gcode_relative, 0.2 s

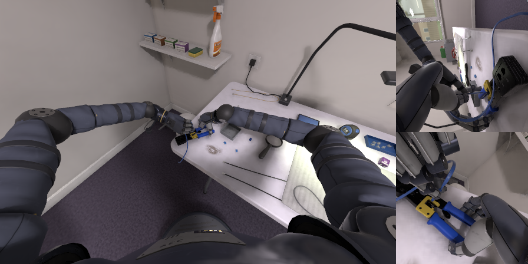R 582 -95 761, 0 0 -100, 90 44 0, 68, tips 15 5 124, 21 88 125, 4 89 125, -13 88 121, -28 95 107. L 546 -19 817, 31 -77 -56, 89 45 -13, 0, tips 14 -41 124, 17 -53 125, 7 -46 62, -10 -43 56, -22 -42 51. Base. Head -6 52. Camera 126 -7 1320, 62 -6 -78, -10 -100 0

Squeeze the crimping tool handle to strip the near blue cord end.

T1 G91 G1 X0.5 Y-1.0 Z-0.2 A0.0 B0.0 C0.0 S66.3
T1 M100 (middle) 0.0 -0.9 0.0
T1 M100 (little) -0.2 -3.8 1.5
